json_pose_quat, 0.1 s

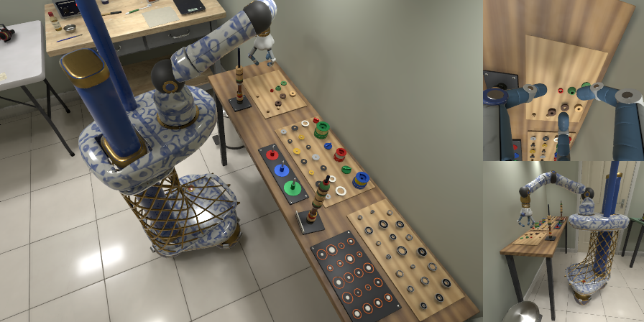R 587 91 915, 8 -6 -100, 81 -57 10, 48, tips 0 -36 139, 26 15 133, -26 15 133. Base. Camera -251 -774 1760, 37 46 -81, 77 -63 -1
{"arm": {"position": [0.587, 0.091, 0.915], "rotation": [0.045, 0.887, 0.459, 0.019], "gripper": 0.048, "thumb": [0.000, -0.036, 0.139], "index": [0.026, 0.015, 0.133], "middle": [-0.026, 0.015, 0.133]}, "base": [0.000, 0.000, 0.000]}

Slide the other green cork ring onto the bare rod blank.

{"arm": {"position": [0.628, 0.066, 0.886], "rotation": [0.020, 0.863, 0.505, 0.013], "gripper": 0.040, "thumb": [0.000, -0.029, 0.136], "index": [0.023, 0.013, 0.132], "middle": [-0.023, 0.013, 0.132]}}
